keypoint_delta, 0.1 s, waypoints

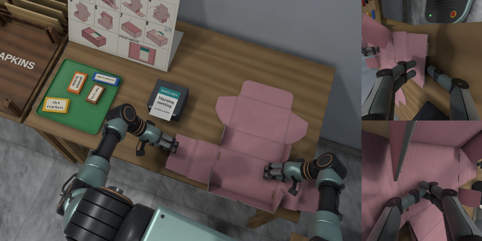R 304 1265 286, -61 79 8, -74 -60 32, 0, tips 0 0 142, 12 4 146, -12 6 145. L -39 1244 379, 61 77 -20, -73 64 24, 22, tips 0 20 145, 12 -19 147, -12 -19 147. Base. Camera 1279, 0 93 36, 100 0 0

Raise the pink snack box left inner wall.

R495515500505504494499500498t500498501i500496499m500493500 L550501491503495497497501499t500500500i500500500m500500500 B500500500
